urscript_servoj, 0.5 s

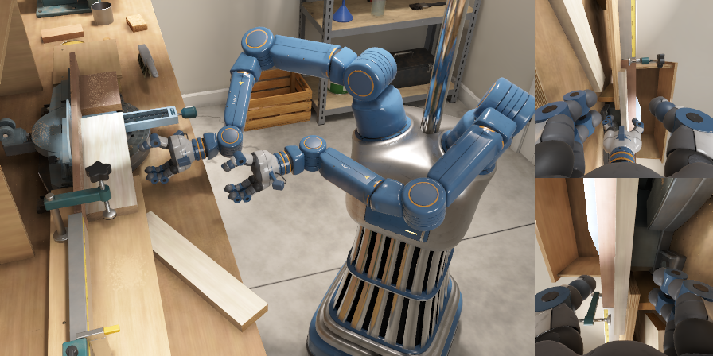R joints -84 -68 -116 112 162 65 -62, 454 -609 919, 70 -71 -7, -5 5 -100, 65, tips 0 -45 116, 15 43 117, -15 43 117. L joints -2 114 68 96 164 68 -94, 441 -359 945, 78 -63 -7, 6 -4 100, 60, tips 0 42 116, 15 -40 118, -15 -40 118. Torso joints 150. Camera 1312 221 1808, -67 -37 -64, -48 88 0
servoj([-1.4734, -1.1855, -2.0269, 1.9626, 2.8330, 1.1347, -1.0899]) # right
rq_move(110) # right
set_thumb([0.000, -0.045, 0.116]) # right
set_index([0.015, 0.043, 0.117]) # right
set_middle([-0.015, 0.043, 0.117]) # right
servoj([-0.0432, 1.9847, 1.1954, 1.6782, 2.8664, 1.1846, -1.6421]) # left
rq_move(122) # left
set_thumb([0.000, 0.042, 0.116]) # left
set_index([0.015, -0.040, 0.118]) # left
set_middle([-0.015, -0.040, 0.118]) # left
set_torso([0.150])

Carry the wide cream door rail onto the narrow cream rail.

servoj([-1.4591, -1.1823, -2.0266, 1.9079, 2.7671, 1.0154, -1.0455]) # right
rq_move(133) # right
set_thumb([0.000, -0.037, 0.116]) # right
set_index([0.015, 0.035, 0.117]) # right
set_middle([-0.015, 0.035, 0.117]) # right
servoj([-0.0429, 1.9850, 1.1923, 1.6763, 2.8626, 1.1830, -1.6375]) # left
rq_move(121) # left
set_thumb([0.000, 0.043, 0.116]) # left
